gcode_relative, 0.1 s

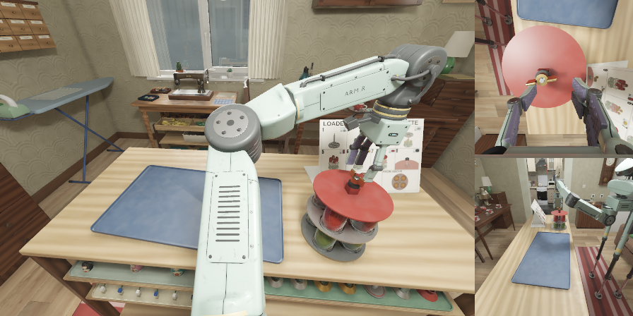R 662 -293 260, 1 0 -100, 100 -1 1, 65. Base. Camera 244 6 564, 82 6 -57, 7 -100 0

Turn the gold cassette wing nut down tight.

G91 G1 X-0.3 Y10.2 Z-0.2 A-0.1 B0.3 C1.1 S64.9
